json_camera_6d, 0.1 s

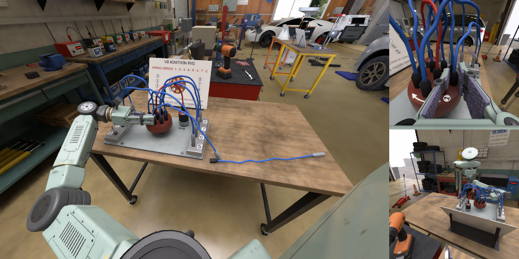R -200 -51 603, 98 9 16, 7 63 -78, 18. Base. Head -29 41. Camera 1349, 0 -75 -66
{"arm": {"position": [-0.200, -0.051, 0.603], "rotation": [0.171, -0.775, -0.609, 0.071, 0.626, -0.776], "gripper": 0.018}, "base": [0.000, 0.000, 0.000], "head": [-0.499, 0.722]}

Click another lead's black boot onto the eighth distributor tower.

{"arm": {"position": [-0.200, -0.051, 0.603], "rotation": [0.169, -0.775, -0.609, 0.072, 0.626, -0.777], "gripper": 0.028}, "base": [0.000, 0.000, 0.000], "head": [-0.498, 0.722]}
